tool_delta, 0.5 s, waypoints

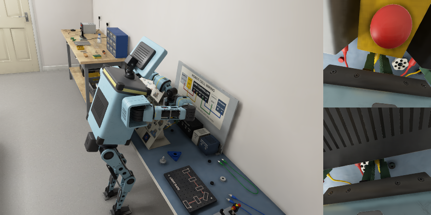R 252 1094 1603, 0 100 0, 48 0 -87, 13. L 192 1096 1733, -1 100 3, 47 3 -88, 13. Base. Camera 1156, 6 52 85, 99 -12 0

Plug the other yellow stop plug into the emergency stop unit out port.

R513501500500500502487 L504502499499500501487 B500500500
